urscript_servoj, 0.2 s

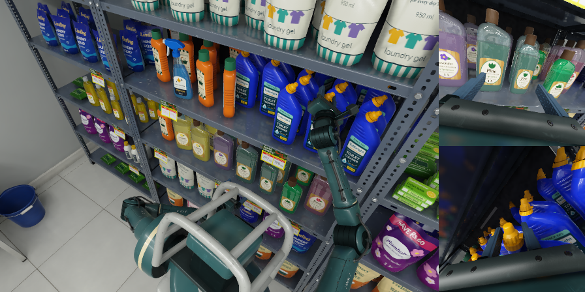R joints 92 3 -44 70 16 -56 -108, 683 10 649, 96 29 6, 27 -78 -57, 40. L joints 21 57 -61 114 -54 -46 -73, 514 230 140, 99 -15 -6, -15 -99 -1, 106. Torso joints 478. Base. Camera -144 -125 1168, 58 40 -71, 57 -82 -1
servoj([1.6041, 0.0569, -0.7600, 1.2263, 0.2819, -0.9801, -1.8909]) # right
rq_move(162) # right
servoj([0.3715, 1.0028, -1.0619, 1.9921, -0.9428, -0.7946, -1.2673]) # left
rq_move(9) # left
set_torso([0.478])
set_base([0.000, 0.000, 0.0000])

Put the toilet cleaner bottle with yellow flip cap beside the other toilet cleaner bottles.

servoj([1.6053, 0.0550, -0.7620, 1.2186, 0.2859, -0.9787, -1.8948]) # right
rq_move(80) # right
servoj([0.3719, 1.0023, -1.0618, 1.9901, -0.9430, -0.7933, -1.2661]) # left
set_base([0.000, 0.000, 0.0001])
